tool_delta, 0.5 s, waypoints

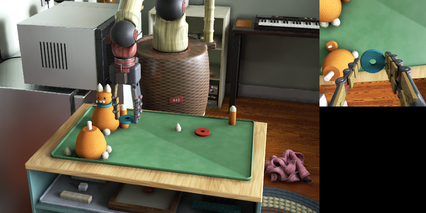R -108 660 1372, 1 100 0, 96 -1 -27, 56. Camera 1628, 0 42 91, 100 0 0

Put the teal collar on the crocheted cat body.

R454414467501499507495
